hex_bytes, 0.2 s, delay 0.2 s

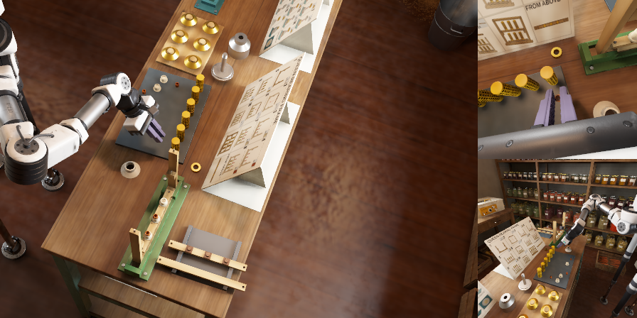R -60 1509 889, 54 82 -20, -34 0 -94, 11. Base. Camera 2404, 10 87 48, 99 -12 0

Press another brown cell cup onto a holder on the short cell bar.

8AFA5A80D800800800FFF800800800
